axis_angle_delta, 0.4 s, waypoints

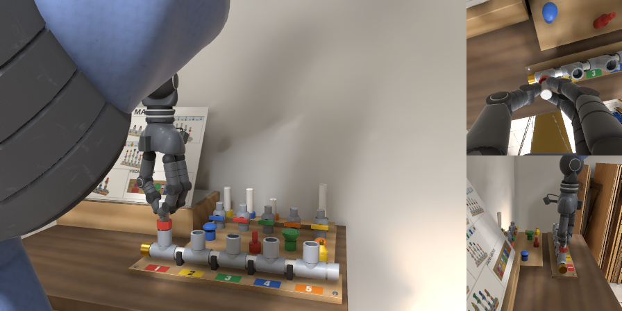R 533 47 957, 0 1 -100, -7 -100 -1, 6, tips 0 -15 176, 15 12 177, -15 14 177. Camera -35 -471 1168, 85 51 -14, 51 -86 -1

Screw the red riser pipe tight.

position: 0.1 -0.2 0.0; rotation: 0.00 0.00 -1.00 44.6; gripper: 0.0; thumb: 0.0 1.7 -0.8; index: 0.0 -1.2 -0.5; middle: 0.0 -1.2 -0.5
